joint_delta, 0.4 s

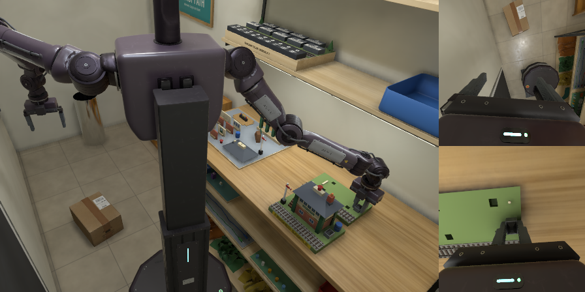R joints -24 33 125 35 -9 -74 -39, -195 -708 35, 0 -1 -100, -95 -32 0, 24. L joints -49 121 13 95 -48 17 118, 436 461 209, 0 0 -100, 0 -100 0, 110. Torso joints 896. Base. Camera -814 142 941, 76 -28 -59, -31 -95 5

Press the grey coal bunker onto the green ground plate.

R499501500500500498500518 L499500500500500500500500 B500500500
